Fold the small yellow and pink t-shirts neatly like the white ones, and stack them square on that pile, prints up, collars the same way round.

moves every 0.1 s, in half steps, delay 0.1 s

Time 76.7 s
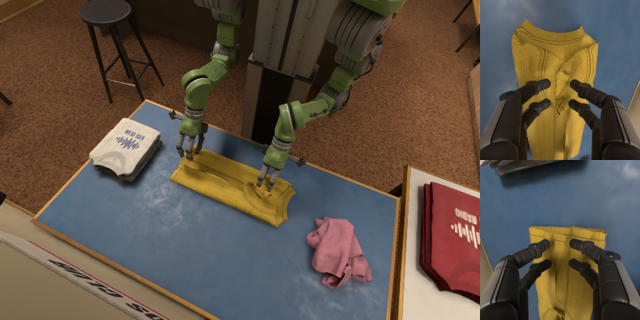C558 R471684371485592463535540585029t519477647i518523647m482523647r482477647e503648465 L540684342483592464462460417029t518523647i518478647m482477646r482523647e602652415

R480456510511502496500t500496500i500504500m500504500r500496500 L490468500512512492500i500497500
R473446513513502495500t500498500i500502500r500498500 L484460501517514489500
R468446516516504493500t500495500i500505500m500505500r500495500 L479460502519516490500t500503500i500497500m500497500r500503500
R468452518516504493500t500498500i500503500m500502500r500497500 L477466503519518490500
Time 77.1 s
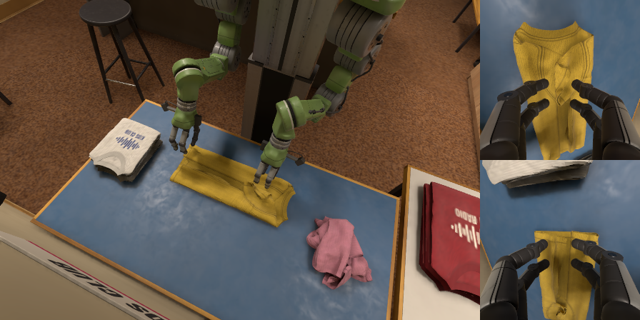C558 R467674373487595470537532587036t519474647i518526647m482526647r482474647e502646458 L537677343486596474452471417035t518526647i518474647m482475647r482525647e596651410

R465460519511506494500t500495500i500505500m500504500r500495500 L476476505514522491500i500497500m500497500r500503500
R465468521509508496500t500498500i500502500r500498500 L474484507510526492500t500502500
R474478517507508497500t500496500i500503500m500504500r500497500 L472490508506528493500
R488490510t500498500 L472490508506526493500i500499500m500499500r500501500
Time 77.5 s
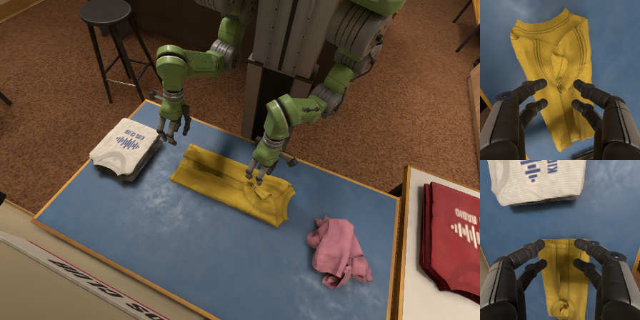C558 R460667377490597478543524587045t519469647i518530647m482530647r482469647e501640451 L532672344489598486437482425041t518529647i518472647m482472647r482528647e588645402

Ri500502500 L482494506503516496500
hold
L502500500500502500500
L502498500
